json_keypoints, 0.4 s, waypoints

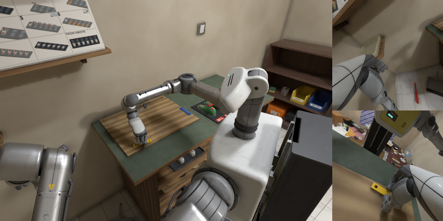R 550 -75 21, -3 1 -100, -86 51 3, 4, tips 17 37 122, 19 67 123, 7 47 76, -11 44 68. L 521 430 249, 0 0 -100, -100 0 0, 104, tips 9 10 133, 25 -112 135, 7 -113 135, -11 -113 131. Base. Camera -2 511 761, 46 -69 -56, -84 -54 -3
{"right": {"points": [553.7, -76.3, 141.1, 560.6, -81.0, 20.8, 540.1, -68.7, 21.5], "thumb": [17.4, 36.8, 121.9], "index": [18.7, 66.7, 123.5], "middle": [7.1, 47.0, 75.9], "ring": [-10.8, 43.8, 68.0]}, "left": {"points": [521.5, 429.9, 368.8, 459.4, 429.7, 249.0, 583.1, 429.7, 248.7], "thumb": [8.8, 9.9, 133.1], "index": [24.9, -112.5, 134.8], "middle": [6.5, -112.6, 135.3], "ring": [-11.4, -113.3, 131.3]}, "base": [0.0, 0.0, 0.000]}

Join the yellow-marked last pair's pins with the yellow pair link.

{"right": {"points": [542.9, -103.3, 206.2, 547.6, -107.7, 86.0, 531.8, -95.4, 86.6], "thumb": [17.4, 44.7, 120.0], "index": [19.5, 59.5, 120.6], "middle": [7.2, 48.1, 71.1], "ring": [-10.8, 44.8, 64.9]}, "left": {"points": [521.6, 430.1, 368.7, 459.5, 429.9, 248.8, 583.2, 429.9, 248.6]}, "base": [0.0, 0.1, 0.000]}
